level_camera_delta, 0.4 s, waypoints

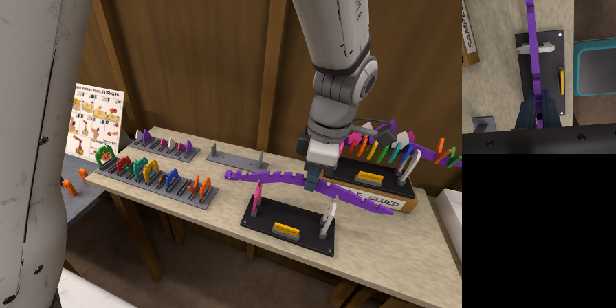R 172 331 332, 0 100 0, -37 0 -93, 8. Base. Camera 471, 0 61 79, 100 -1 0

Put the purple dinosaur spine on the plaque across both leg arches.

R500507501500500500492 B500500500
